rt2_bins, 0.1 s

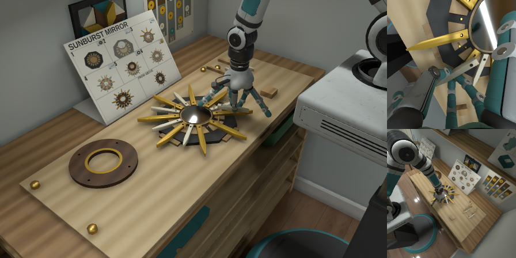R 458 21 81, 0 -1 -100, 47 -88 1, 14, tips 0 -12 148, 113 -37 129, 9 14 148, -9 14 148, -113 -37 129. Base. Camera -102 817 743, 54 -57 -62, -72 -69 1

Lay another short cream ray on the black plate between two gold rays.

0 128 134 128 129 128 129 255 128 128 128 128 128 128 128 128 128 128 128 128 128 128 128 128 128 128
